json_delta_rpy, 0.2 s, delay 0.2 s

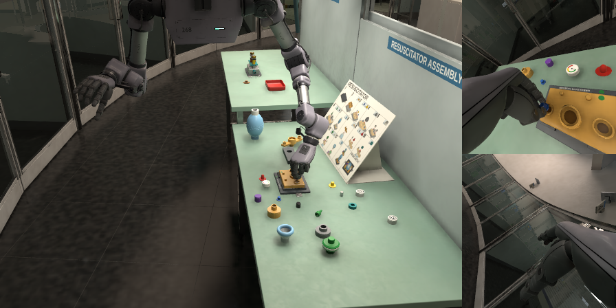R 450 -343 473, 69 -31 -65, 71 12 69, 96, tips 15 -12 123, 26 105 124, 5 106 125, -16 106 122, -40 102 103. L 211 352 68, 0 0 -100, -72 70 1, 2, tips 14 -35 124, 21 -56 126, 5 -48 122, -12 -42 57, -28 -39 51. Base. Camera 1662 25 916, -89 4 -45, 5 100 -2

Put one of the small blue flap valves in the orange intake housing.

{"left": {"grip": 0.00}}
